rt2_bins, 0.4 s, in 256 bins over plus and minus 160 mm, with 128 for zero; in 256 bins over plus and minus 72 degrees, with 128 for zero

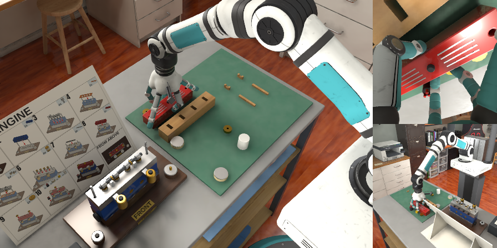R 703 97 41, 0 0 -100, 99 13 0, 51, tips 0 -34 148, 113 -36 129, 19 27 147, -19 27 147, -109 -35 133. Base. Camera 43 588 951, 47 -41 -78, -65 -76 1

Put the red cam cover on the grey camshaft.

0 128 128 128 128 128 128 204 128 148 116 122 130 133 120 116 120 136 116 120 135 130 134 128 128 128
